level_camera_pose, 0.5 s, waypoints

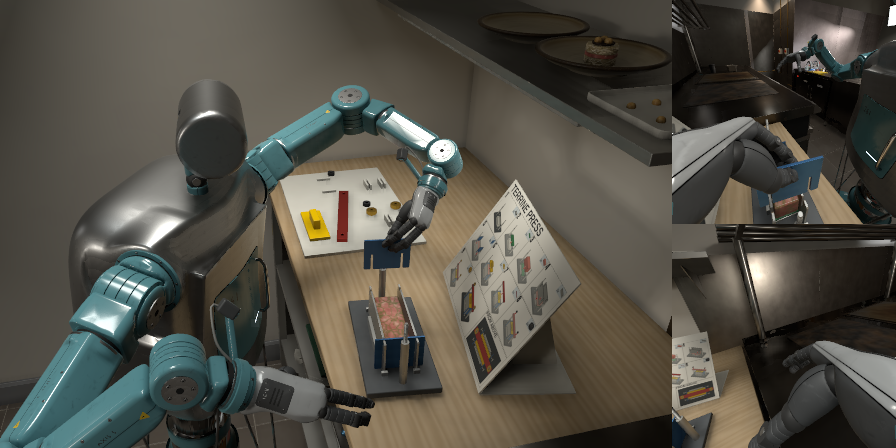R -14 623 623, 41 65 65, 85 0 -53, 96, tips 15 -12 123, 24 105 124, 6 106 125. L 111 684 1118, -64 76 -7, -12 -1 99, 0, tips 15 -39 124, 24 -53 126, 7 -53 125. Base. Camera 893, 0 50 87, 100 0 0
R497656406541565565585500447096t500500500i500500500m500500500 L528671530436576493488499599000t500500500i500500500m500500500 B500500500

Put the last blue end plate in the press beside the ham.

L528681528436576493489499599000t502488496i498506498m499506497
